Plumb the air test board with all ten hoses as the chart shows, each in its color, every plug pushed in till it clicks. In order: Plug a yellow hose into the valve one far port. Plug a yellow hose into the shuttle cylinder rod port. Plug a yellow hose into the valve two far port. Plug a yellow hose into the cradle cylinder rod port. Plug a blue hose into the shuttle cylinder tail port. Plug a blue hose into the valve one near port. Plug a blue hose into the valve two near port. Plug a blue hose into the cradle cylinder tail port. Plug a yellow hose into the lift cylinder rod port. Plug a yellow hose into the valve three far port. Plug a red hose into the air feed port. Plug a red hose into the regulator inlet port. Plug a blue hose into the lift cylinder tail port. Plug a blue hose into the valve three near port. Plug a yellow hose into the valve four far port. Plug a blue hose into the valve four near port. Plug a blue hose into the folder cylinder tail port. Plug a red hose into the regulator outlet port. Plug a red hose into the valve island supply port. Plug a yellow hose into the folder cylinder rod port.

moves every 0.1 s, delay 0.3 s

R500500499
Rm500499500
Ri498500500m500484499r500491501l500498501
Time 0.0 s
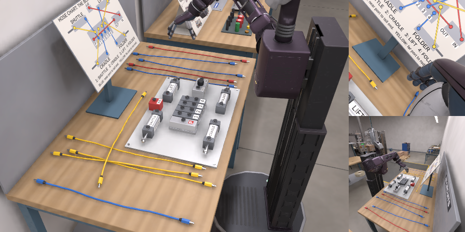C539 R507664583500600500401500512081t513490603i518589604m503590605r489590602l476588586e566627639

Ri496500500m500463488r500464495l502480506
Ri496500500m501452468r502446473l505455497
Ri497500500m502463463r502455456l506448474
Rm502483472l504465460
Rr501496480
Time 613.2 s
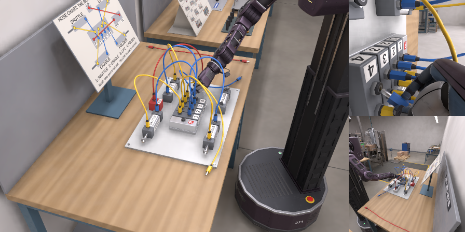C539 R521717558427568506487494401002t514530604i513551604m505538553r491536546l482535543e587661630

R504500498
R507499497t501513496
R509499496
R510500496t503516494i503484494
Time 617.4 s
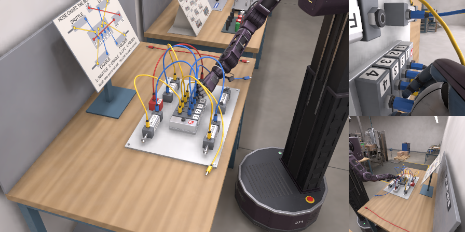C539 R525719557425566506486494401013t513521604i513557605m506537561r492534555l482533549e592664629

hold
hold
Rt500504500i500494500
hold
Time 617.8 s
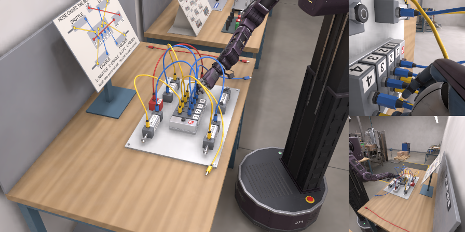C539 R524715556423564506486493401012t513522604i513557606m506536562r492534555l482533550e591663631

Rt500504500i501493500
Rt500504500i501493500
Rt500504500i501493500
Rt500504500i501493499
Rt500504500i501493498
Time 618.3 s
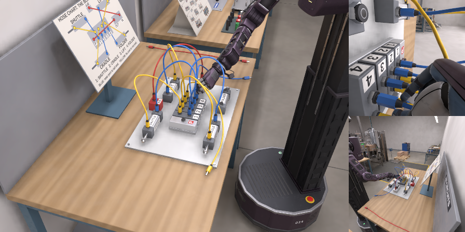C539 R524715556423564506486493401005t513526604i513550606m506536562r492534555l482533550e591663631

Rt500504500i501493498
Rt500505500
R501500500t500505500
Rt500506500i500498500
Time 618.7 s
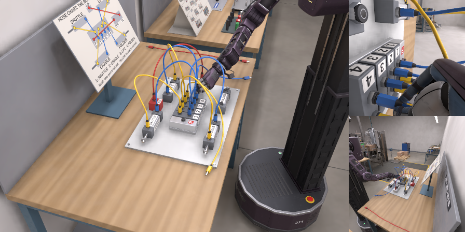C539 R524715556423564506486493401000t513530605i514545606m506536562r492534555l482533550e591663631

Rt500507498i501492498
Rt502520492i504478491m500500498r500500498l500500498
Rt504531484i507467482m500500497
R500501499t504534481i508466478r500500497
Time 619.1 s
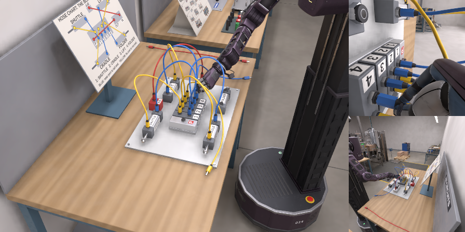C539 R525715556423564506486493401000t513532606i513546606m506536562r492534555l482533550e591663631

R501503500i507468479m500500497l501500498
R501506501t504534481m500500497r500500498
R501508502t505531482r500500498l501500498
R501511502m500500497r500500498l500500498
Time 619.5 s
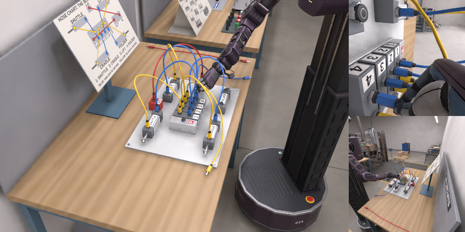C539 R524715556423564506486493401000t512535604i515540605m506536559r492534553l482533548e591664631

R501513501t505532482r500500498
R500513501m500500497r500500498l500500498
R500513502r500500498
R500513502501500498500m500501498r500501498l500501498
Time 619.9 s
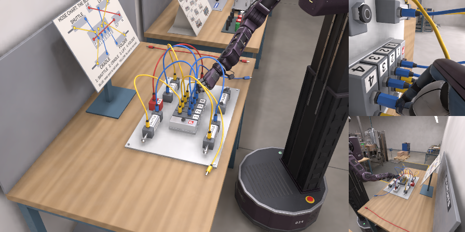C539 R525716556423563506487492401000t512535604i514540605m506536556r492534551l483533546e592664630

hold
hold
R501507501t505531482i507470480
R501501500t504522489i505479488m500500502r500500501l500500501
R501500500t502503497i501499498m500499506r500500505l500499503
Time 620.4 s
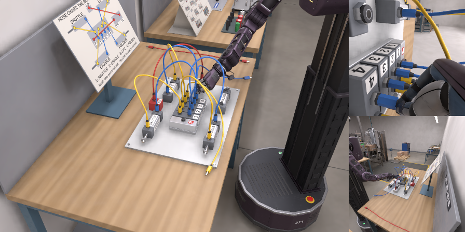C539 R525716556422563505487492401000t512535604i514540605m506537553r492534548l482534543e593664629

R501500500t501490500i498514501m500499507r500499504l500499506
Rt500488500i498517500m500499507
R502499500t501486501i498519501r500500502
R505495498t500492500i498516500r500500502
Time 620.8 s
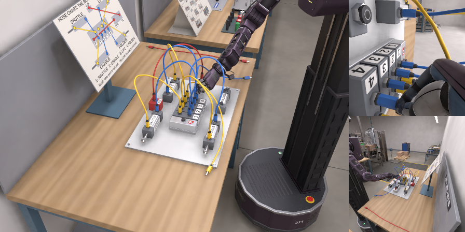C539 R525716556423564506487493401000t512533604i514541604m506537556r492534551l482533545e592664630

R508491498t500498500i499506500
R512488498t500501500i500498501r500500502
R514484499499500500500
R519481499496500497500t500501500l500500501
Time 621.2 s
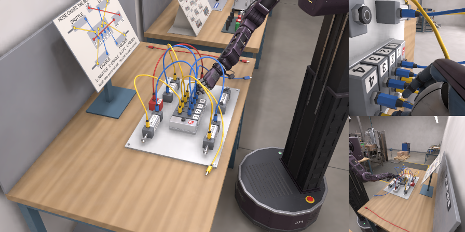C539 R526715556424564506487493401015t513521604i512560604m506536562r492534554l482533549e592664632

R524481500493499495500i500498500
R527483499494499495500
R528485498
R529487497500500498500i500499500
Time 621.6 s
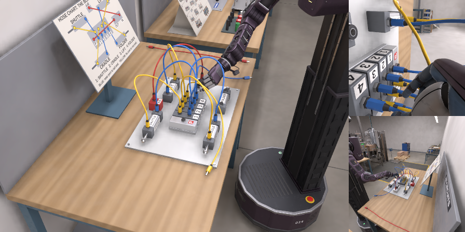C539 R532708556425566503486490401012t513522604i513557606m506536562r492534555l482533550e593664638

R530487496
R530487497500500498500
R530487497500500498500e509503504
R531488497500500498500e509503503
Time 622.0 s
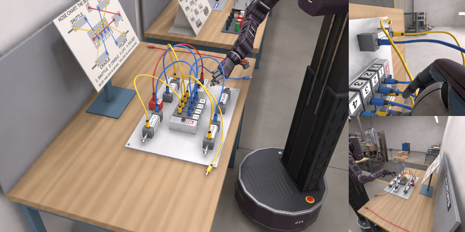C539 R543702555428570500487487402012t513522604i513557606m506536562r492534555l482533550e597665642

R530488497500500498500e509504501
R519493498
R507497498
R501500499
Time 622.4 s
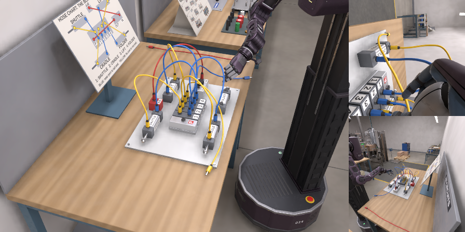C539 R556697555430571500486487402011t513522604i513556606m506536562r492534555l482533550e601666643

hold
hold
R501489502501500497500t500498500i500502500
R502478507501499493500
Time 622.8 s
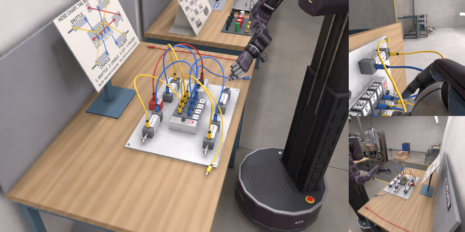C539 R559696554431572500486487402011t513522604i513556606m506536562r492534555l482533550e602667643

R505473517502497486500
R510475528504495479500
R515480542505493474500
R518486553505492471500
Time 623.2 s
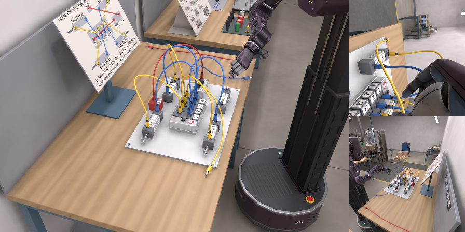C539 R560690557436576500486488402014t513521604i513558606m506536562r492534555l482533550e597663647

R520493559505492470500
R521499560505493470500
R521503560505493470500
R520508559505493471500
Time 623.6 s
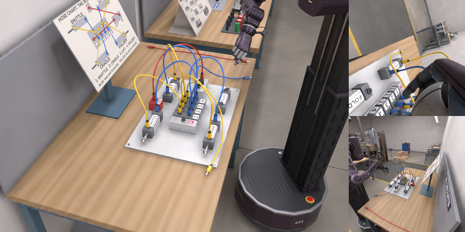C539 R567684575466594500494498400014t513520604i513558606m506536562r492534555l482533550e590648666

R519517555505493472500
R517528551505494472500
R513542541504495476500
R510553531503496481500
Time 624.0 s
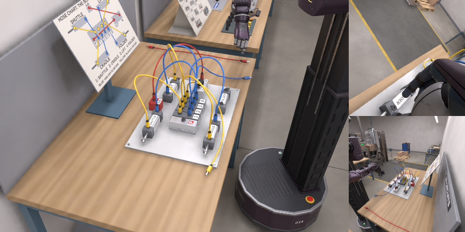C539 R577686599505600505505505400014t513520604i513558606m506536562r492534555l482533550e594632682

R507559521503496486500
R505559513502497490500
R503553507
R502546503501500499500
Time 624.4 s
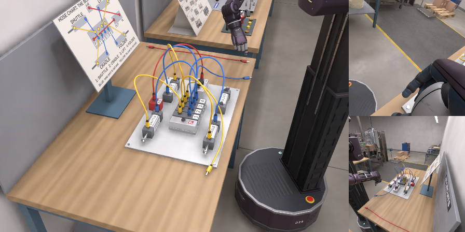C539 R583704615535593511514506401014t513520604i513558606m506536562r492534555l482533550e596636681

R501535501501500500500
R501526500
R501514500
hold
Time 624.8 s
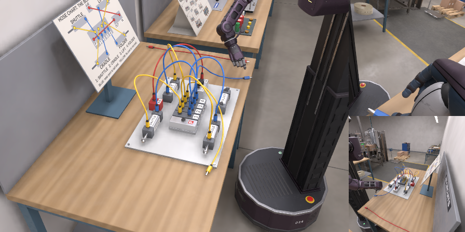C539 R584724618541590513516506402014t513520604i513558606m506536562r492534555l482533550e597647673

hold
hold
hold
hold
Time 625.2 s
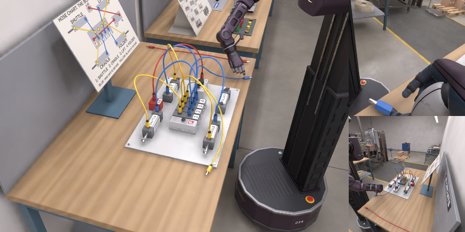C539 R585729618541590513516507402014t513520604i513558606m506536562r492534555l482533550e597648671

R499499499
hold
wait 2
R504507499
R508514500500501500500
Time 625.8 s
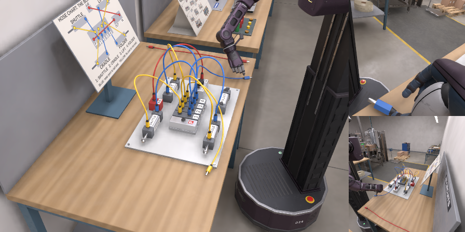C539 R584729618541590513516507402014t513520604i513558606m506536562r492534555l482533550e597648671

R511518501
R511518501500501500500
R510517501e502506494
R508515501
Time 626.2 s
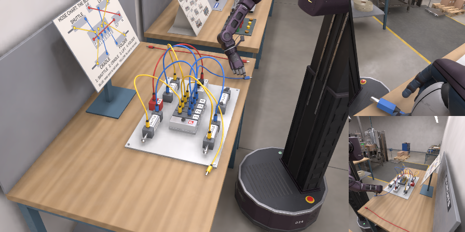C539 R587734618541590513515507401014t513520604i513558606m506536562r492534555l482533550e598650670

R504509501
R503506502501500500500
hold
Ri499504501
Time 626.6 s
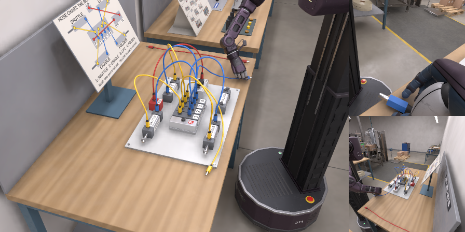C539 R589738618541590511515506401013t513520604i513556605m506536562r492534555l482533550e599652668

hold
Rt500505500i499498500
hold
Rt500505500i500497500
Rt500504500
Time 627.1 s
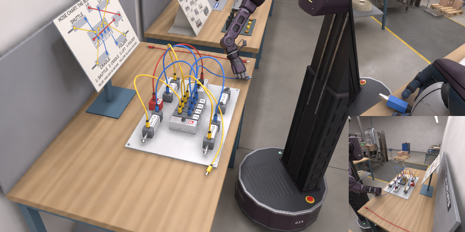C539 R589738618541590511515505401013t513520604i513556605m506536562r492534555l482533550e599652668

Rt500504500i500497501
Rt500504500i500502501
Rt500504500
hold
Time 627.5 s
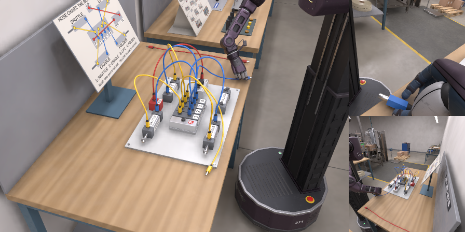C539 R589738618541590511515505401007t513526604i513555605m506536562r492534555l482533550e599652668

Rt501510496i501488497r500500499l501500499
Rt502521490i503477491m500500498r500500498l501500498
Rt503528485i505468485m500500497
Rt503525487r500500497l501500498
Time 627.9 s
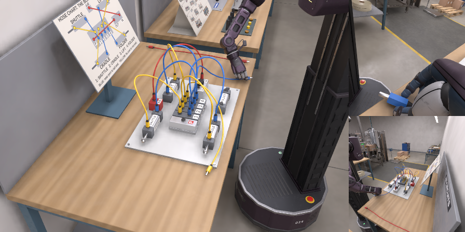C539 R589738618541590511514505401004t513529605i514556605m506536562r492534555l482533550e599652668

Rm500500497l500500498
R502505503i505470486m500500497r500500498
Rr500500498l500500498
Rm500500497r500500498
